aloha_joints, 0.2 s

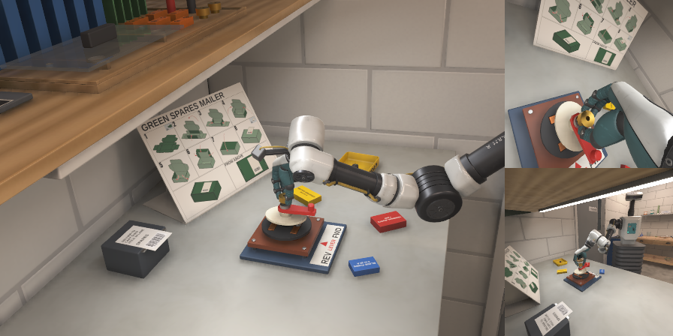R joints 39 20 79 -21 -107 67, 516 -473 994, 2 1 -100, 7 -100 -1, 21, tips 15 29 124, 25 65 126, 6 64 124, -10 43 56, -22 41 51. Torso joints 377. Base. Camera 795 572 1620, -17 -88 -45, -97 23 -8
[0.683, 0.344, 1.387, -0.359, -1.864, 1.172, 0.21, 0.015, 0.029, 0.124, 0.025, 0.065, 0.126, 0.006, 0.064, 0.124, -0.010, 0.043, 0.056, -0.022, 0.041, 0.051, 0.377, 0.000, 0.000, 0.000]

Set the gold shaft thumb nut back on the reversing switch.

[0.748, 0.312, 1.286, -0.442, -1.921, 1.296, 0.06, 0.018, 0.047, 0.119, 0.022, 0.054, 0.122, 0.006, 0.058, 0.122, -0.010, 0.043, 0.055, -0.021, 0.041, 0.052, 0.377, 0.000, 0.000, 0.000]
